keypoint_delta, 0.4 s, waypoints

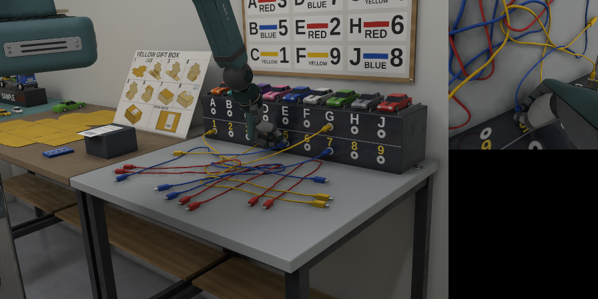R 133 368 1290, 84 54 12, -52 71 47, 0, tips 17 40 123, 16 60 126, 7 45 62. Base. Camera 407, -2 28 96, 100 7 0

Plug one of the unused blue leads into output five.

R498501499t499523490i505472487m500500500 B500500500
